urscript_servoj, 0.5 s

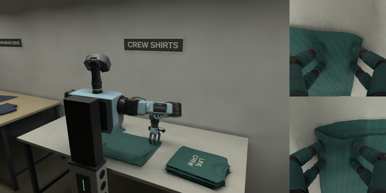R joints 76 57 -109 106 72 -64 -120, 417 -247 18, 0 0 -100, -100 9 0, 45, tips 18 -31 131, 19 31 131, -19 31 131, -19 -31 131. L joints 77 27 -105 61 -91 66 7, 563 195 17, 0 0 -100, 87 -49 0, 44, tips 18 30 131, 19 -30 131, -19 -30 131, -19 30 131. Torso joints 742. Base. Camera -981 -782 865, 87 39 -30, 40 -92 -2
servoj([1.3337, 0.9909, -1.8978, 1.8550, 1.2653, -1.1104, -2.0901]) # right
rq_move(152) # right
set_thumb([0.018, -0.031, 0.131]) # right
set_index([0.019, 0.031, 0.131]) # right
set_middle([-0.019, 0.031, 0.131]) # right
set_ring([-0.019, -0.031, 0.131]) # right
servoj([1.3410, 0.4626, -1.8413, 1.0611, -1.5812, 1.1451, 0.1196]) # left
rq_move(154) # left
set_thumb([0.018, 0.030, 0.131]) # left
set_index([0.019, -0.030, 0.131]) # left
set_middle([-0.019, -0.030, 0.131]) # left
set_ring([-0.019, 0.030, 0.131]) # left
set_torso([0.742])
set_base([0.000, 0.000, 0.0000])

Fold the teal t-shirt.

servoj([1.3233, 0.9884, -1.8979, 1.8425, 1.2694, -1.0953, -2.1003]) # right
rq_move(180) # right
set_thumb([0.018, -0.022, 0.129]) # right
set_index([0.019, 0.019, 0.128]) # right
set_middle([-0.019, 0.018, 0.128]) # right
set_ring([-0.019, -0.018, 0.128]) # right
servoj([1.3297, 0.4539, -1.8419, 1.0417, -1.5811, 1.1369, 0.1113]) # left
rq_move(175) # left
set_thumb([0.018, 0.023, 0.130]) # left
set_index([0.019, -0.021, 0.129]) # left
set_middle([-0.019, -0.021, 0.129]) # left
set_ring([-0.019, 0.020, 0.129]) # left
set_base([0.000, 0.000, 0.0002])
